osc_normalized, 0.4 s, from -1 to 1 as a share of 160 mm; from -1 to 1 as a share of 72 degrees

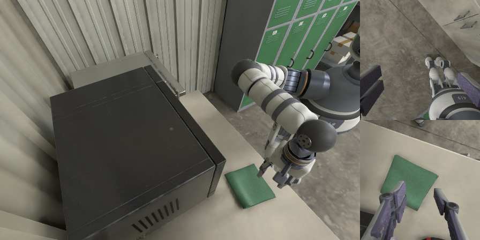R 416 -255 109, -1 -2 -100, 46 89 -3, 50. L 339 221 272, 0 0 -100, 0 -100 0, 120. Camera 702 -455 662, -60 -20 -77, -28 96 -3

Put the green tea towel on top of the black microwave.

[0.045, -0.025, -0.103, 0.000, 0.002, 0.211, 0.17, 0.000, 0.000, 0.000, 0.000, 0.000, 0.000, -1.00]
